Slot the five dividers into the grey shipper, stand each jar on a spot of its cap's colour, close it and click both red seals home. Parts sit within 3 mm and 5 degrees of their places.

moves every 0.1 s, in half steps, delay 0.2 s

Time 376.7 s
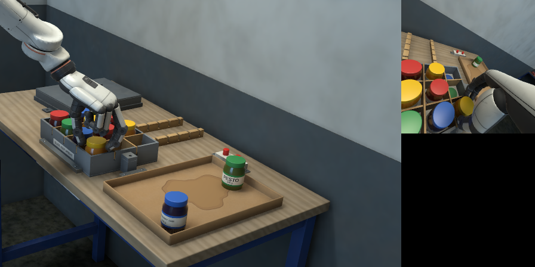C522 R450651592504600500600496492055t521528677i534605679m509604678r486558587l469557581e343530543

Rr500500503l500500503
Rr500500503
R500496500r500500503
R500474500l501500500
R506454498t500497500i500502499m500502500r500499501
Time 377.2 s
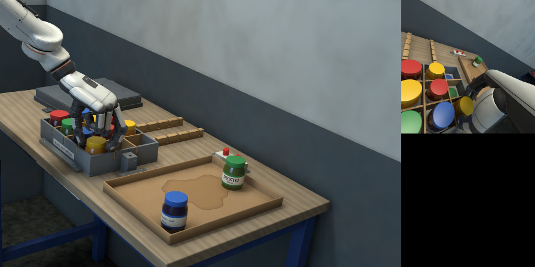C522 R450651592504600500600496492054t521529677i534605679m509604678r486558592l469556585e343530543

R532452496
R561464495500500500500t500498500m500502500
R588482495
R603494491
R609500489
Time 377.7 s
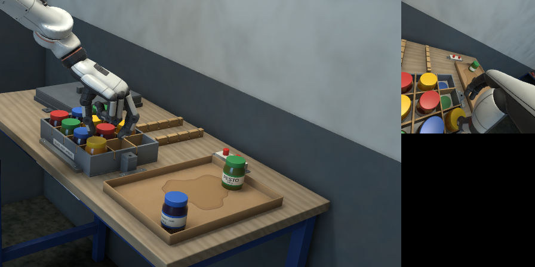C522 R464641591503600500600497492059t521526677i534607678m509607678r486557593l470556584e346529546

R612498490
R608498492
R610498491
R607500490
R607500490
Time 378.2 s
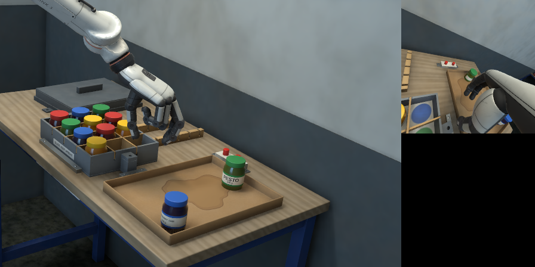C522 R494642589502600500600498492059t521526677i534607678m509607678r486557593l470556584e370532555

R610498491
R610498491
R610498491
R607498490
R600498491
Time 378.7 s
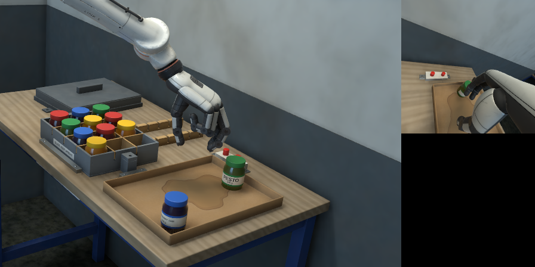C522 R524642587502600500600498492059t521526677i534607678m509607678r486557593l470556584e393541560

R588498492
R566498496
R542498496
R520498497
hold
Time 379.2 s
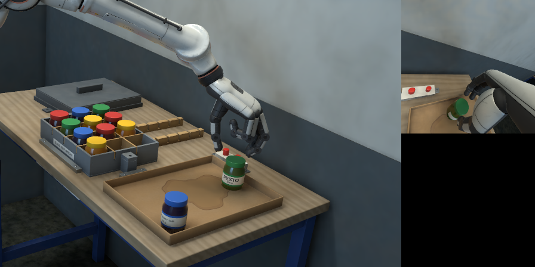C522 R542642586503600500600497492059t521526677i534607678m509607678r486557593l470556584e409553561

hold
R498498501
hold
hold
hold
hold
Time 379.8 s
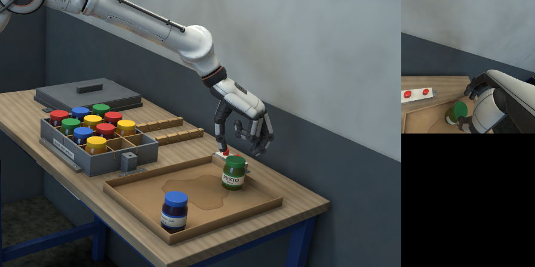C522 R543642586504600500600496492059t521526677i534607678m509607678r486557593l470556584e409553561

hold
R497496500
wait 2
R497498500
hold
R497502500
R494518499
R493536498
R494540499
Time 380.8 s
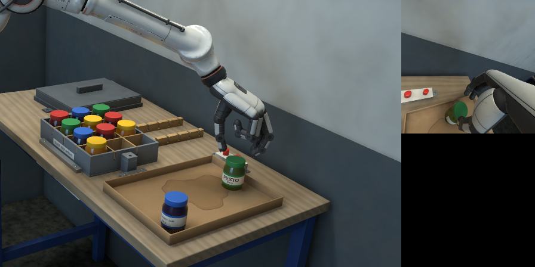C522 R543642586504600500600496492059t521526677i534607678m509607678r486557593l470556584e409553561

R497532500
R497516500500500500500
hold
hold
Rt500506500i500496500m500495500
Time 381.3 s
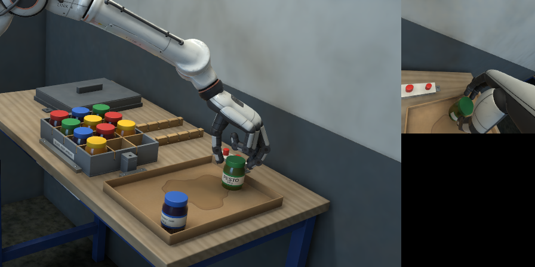C522 R542650585504600500600496492059t521526677i534607678m509607678r486557593l470556584e411555562

hold
Rt500505500i500496500m500495500
Rt500504500i500496500m500495500
Rt500504500m500495500
Rt500499500i500497501m501500500
Rt500501500i500501501m500499500
Rt501509498i499498499m500496498r500501499l500500499
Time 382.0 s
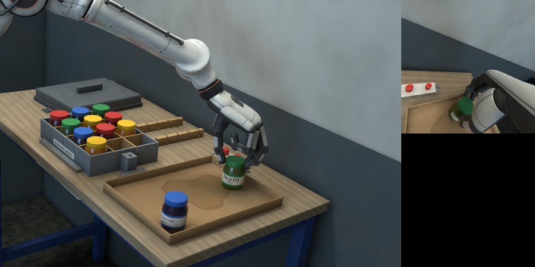C522 R542650585504600500600496492046t521533677i534601678m509600678r486557593l470556584e411555562

Rt501516497i499495499m499492498r500500496l501500496
Rt501519496i499492498m499490497r500500496
Rr500500496l501501496
Rt501519496i499491498m500490497r500500496l501501496
Rr500501496
Rr500501496l500501497
Rm500490497r500501496l500501497
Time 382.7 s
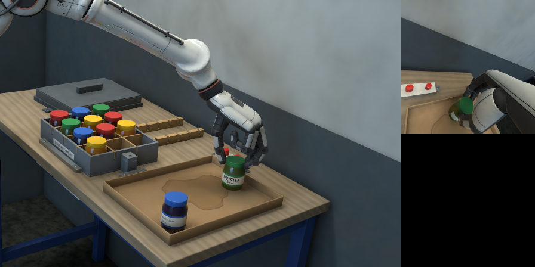C522 R542650585504600500600496492043t521535676i534599678m508599678r486557587l470557578e411555562

R500484500
R500462500r499501497l500501497
R497432500
R494410499r499502498l500501498
R484406502
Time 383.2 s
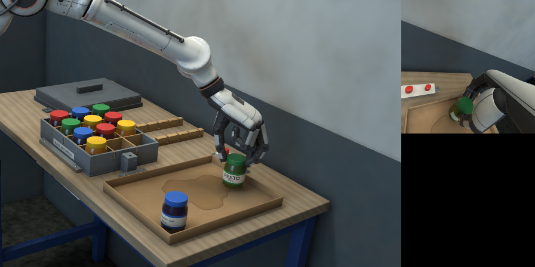C522 R542643585504600500600496491043t521535677i534599678m509599678r486558581l469559573e409553561

R466414508
R438438514r500502499
R413464520
R399486522
R395496523
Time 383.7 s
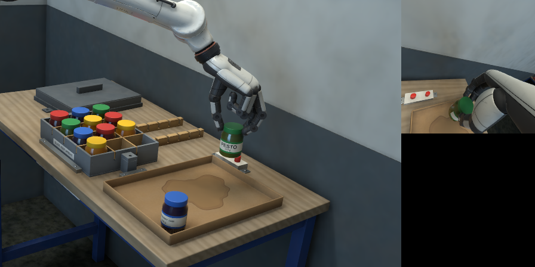C522 R533626587505600500600495491043t521535677i534599678m509599678r486561580l469559572e395543560

R395500523
R395498523
R393498524
R395498523
R393500524
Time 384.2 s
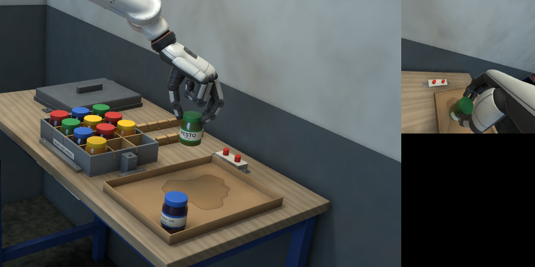C522 R502625594506600500599494491043t521535677i534599678m509599678r486561580l469559572e373533557

R395498523
R395500523
R395500523
R405510520
R426526515
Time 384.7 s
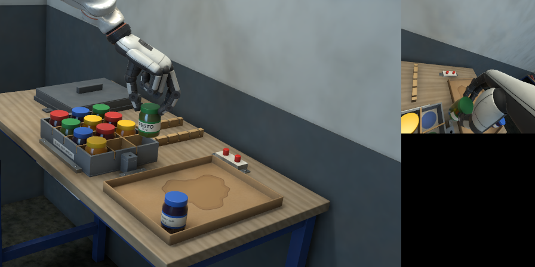C522 R474625601506600500599494491043t521535677i534599678m509599678r486561580l469559572e353529549

R451538511
R478536507
R494526502
R499512498
hold
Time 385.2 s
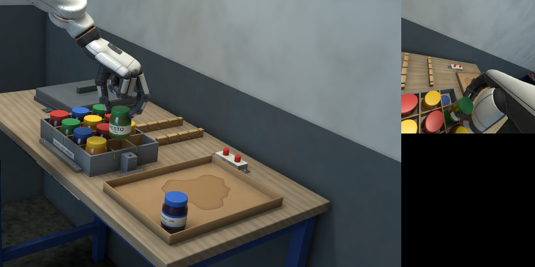C522 R463633604504600500600496492043t521535677i534599678m509599678r486561580l469559572e349529547

R499498498
hold
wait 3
R500498497
hold
hold
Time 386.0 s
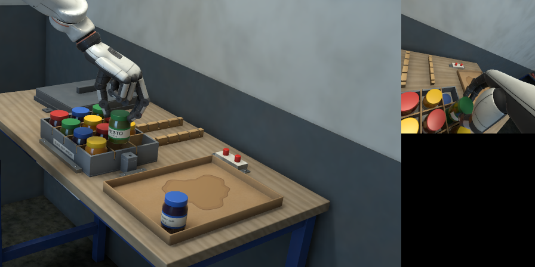C522 R463634603504600500600496492043t521535677i534599678m509599678r486561580l469559572e349529547

hold
R499516498
R498536497502500499500
R499554498
R499558498
R499550498
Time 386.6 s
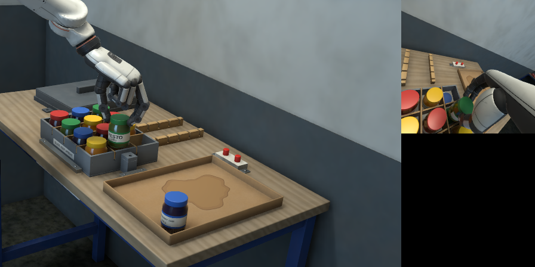C522 R463641603504600500600496492043t521535677i534599678m509599678r486561580l469559572e352529549

R499534498
R499514498
Rt500519496i499493499
hold
hold
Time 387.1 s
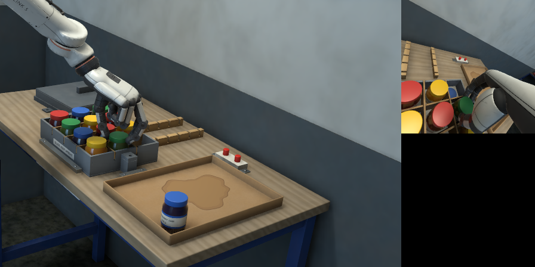C522 R463650603504600501600496492043t521535677i534599678m509599678r486561580l469559572e356530552

R498500501
R498502501
R499504498
R499504498t501514497i499494499m500492498
R499504498t500505499i500498499m500497499
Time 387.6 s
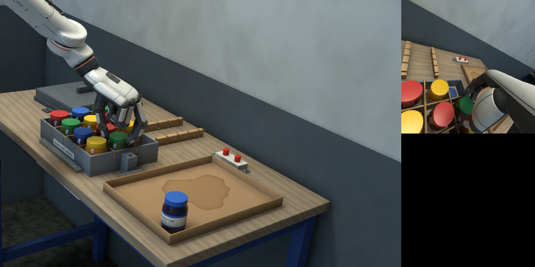C522 R463650604504600501600496492043t520535677i534600678m509599678r486561580l469559572e356530552

Rt500499500i500501500m500501500
Rt500498500i500501500m500501500
Rt500498500i500502500m500501500
Rt500498500i500502500m500502500
Rt500496500i500504500m500504500
hold
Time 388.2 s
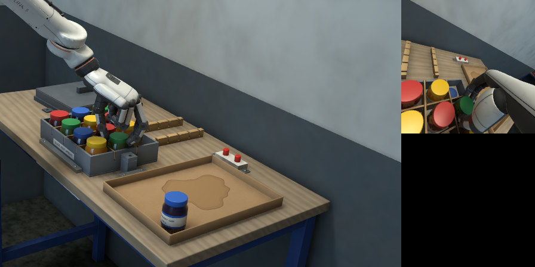C522 R463651604504600501600496492048t520532677i534602678m509602678r486561580l469559572e357530553

Rt500497500i500501500m500501500r500498503l501498503
Rt501499500i500499500r500496505l500499505
Rr500498508l501496506
Rm500499500r500499505l501498507
Rr500500503l501499506
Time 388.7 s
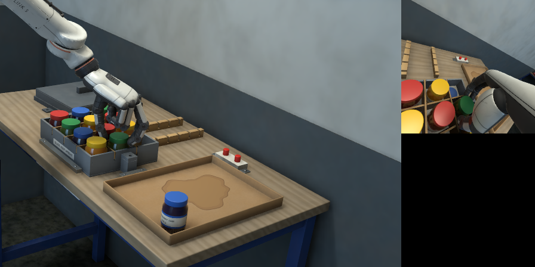C522 R463651604504600501600496492055t521529677i534605678m509605678r486558584l469557576e357530553

Rr500500503
Rr500500503l501500503
R499494498r500500503
R499476498r500500503
R502456493t500498500i500502500m500503500
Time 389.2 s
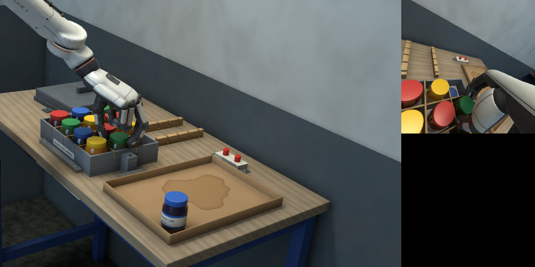C522 R463651603504600501600496492054t521529677i534605678m509604678r486558591l470555584e356530552

R513452473r500500502
R526462451t500498500
R539478429
R547494416
R551500408
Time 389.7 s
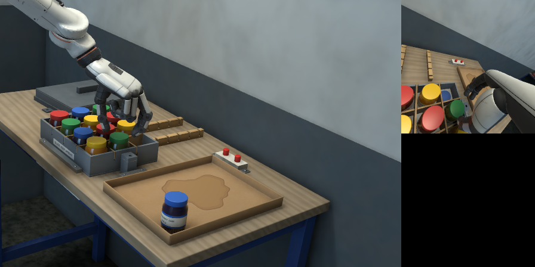C522 R468641594504600501600496492059t521527677i534606678m509607678r486557594l470555585e352529549

R549500409
R549500409
R548500407
R550500406
R550500406
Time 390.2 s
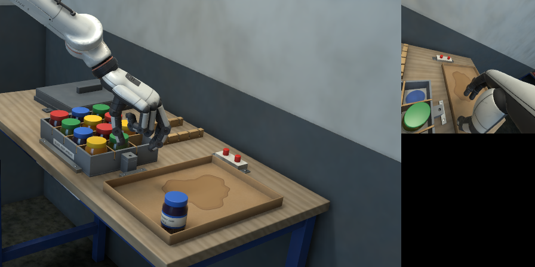C522 R480642572504600501600497492059t521527677i534606678m509607678r486557594l470555585e357530549

R551500408
R549500409
R550500406
R548500410497500500500
R544500415
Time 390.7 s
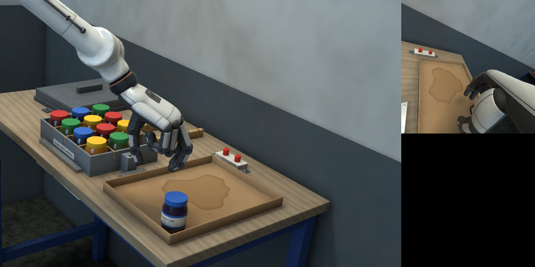C522 R496642545504600501600497492059t521527677i534606678m509607678r486557594l470555585e369531547

R538500427
R528498444
R518498467
R507500485
R502498496
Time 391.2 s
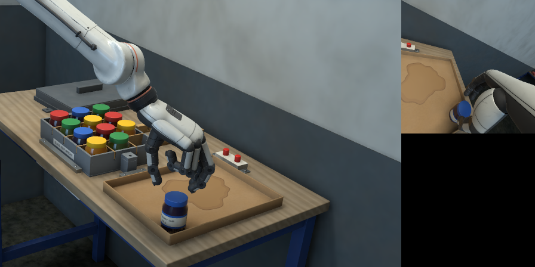C522 R505642528503600500600497492059t521527677i534607678m509607678r486557594l470555585e379534542

hold
hold
hold
hold
hold
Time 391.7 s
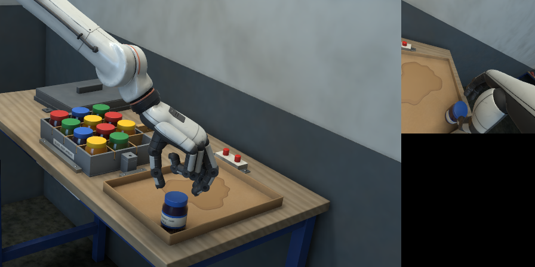C522 R506642526504600499600496492059t521527677i534607678m509607678r486557594l470555585e379534542

R497498502
hold
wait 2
R497518500
R497538500
R496544501500502500500
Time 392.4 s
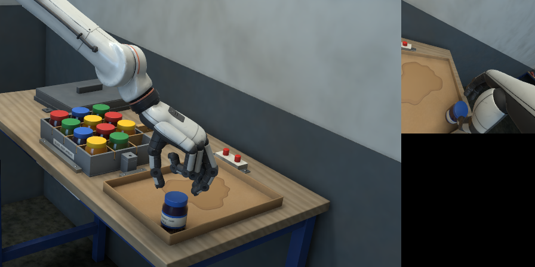C522 R505645527503600499600496492059t521527677i534607678m509607678r486557594l470555585e379534542

R498532501
R498516501
hold
hold
Rt500503500i500497500m500497500
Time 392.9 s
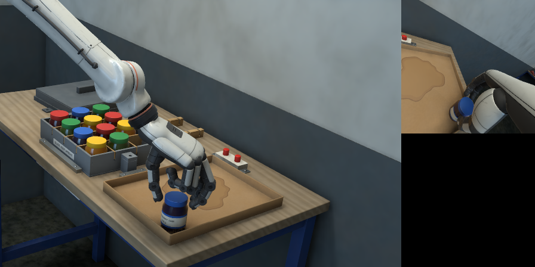C522 R505651527504600499600496491059t521527677i534607678m509607678r486557594l470555585e382536542

Rt500505500i500495500m500494500
Rt500505500i500495500
Rt500504500i500495500m500494500
Rt500504500i500495500m500494500
Rt500499500i500495500m500499500
Rt500501500i499499500m500498499
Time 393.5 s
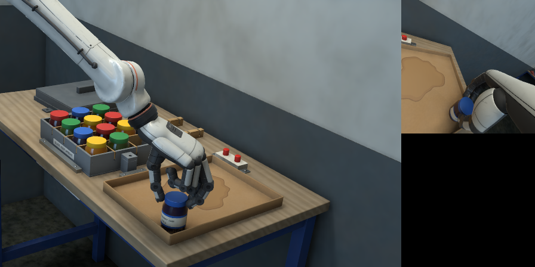C522 R505651527504600499600496491046t521532677i534599678m509599679r486557594l470555585e382536542

Rt501508498i499497499m500495498r500500498l500500499
Rt501516497i499494499m500492498r500500496l501500496
Rt502520496i499491498m500490497r500500496
Rt501519496r500500496l501501496
Rt501519496i499491498m500490497r500500496l501501496
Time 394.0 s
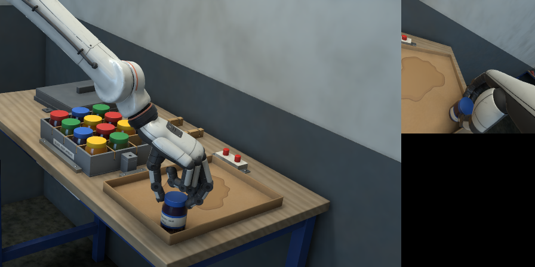C522 R505651527504600499600496491043t521533676i534598678m509598678r486557590l470555581e382536542

Rr500500496
Rr500501496l500501497
Rr499501496l500501497
R498494501
R497474500r499501497l500501497
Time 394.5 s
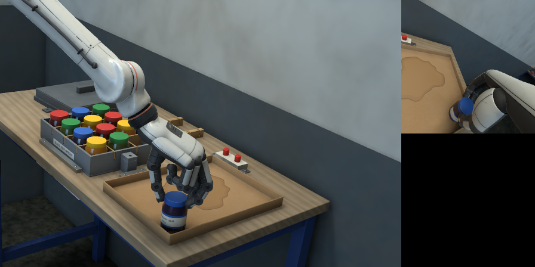C522 R505651527504600499600496491043t521533676i534597678m509598678r486558584l470557576e382536542

R497448500
R500420500
R496406505r500502498l500501499
R489410523
R483422545
